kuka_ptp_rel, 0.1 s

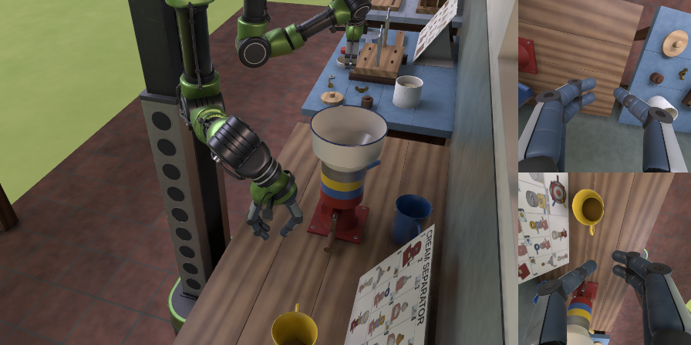R joints 53 -12 127 37 -96 123, 322 -430 357, 0 0 -100, -97 -25 0, 21, tips 0 -20 145, 12 19 146, -12 18 147. L joints 29 -12 127 -36 -95 -124, 321 428 360, -1 0 -100, -9 100 0, 24, tips 0 21 145, 12 -20 146, -12 -20 146. Torso joints 825. Base. Camera 540 -1064 1041, -29 73 -62, 94 34 -3

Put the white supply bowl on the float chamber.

END
